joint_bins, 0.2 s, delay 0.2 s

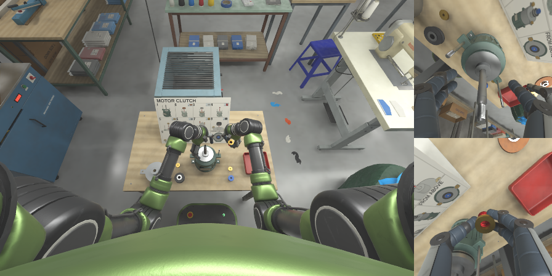R joints -5 -1 99 31 -73 128, 492 -129 880, -2 -1 -100, -57 -82 2, 13, tips 0 -15 145, 12 15 147, -12 15 146. L joints -20 -3 109 25 -72 162, 434 14 929, -15 -17 -97, 74 -68 0, 91, tips 0 55 146, 12 -54 147, -12 -54 147. Torso joints 729. Base. Head 0 63. Camera 95 0 1714, 45 0 -89, 0 -100 0

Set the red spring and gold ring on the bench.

128 132 105 134 144 116 0 128 128 128 128 128 128 128 128 128 128 128 128 128 128 128 186 128 128 128 128 128 128 128 128 128 128 128 128 128 128 128
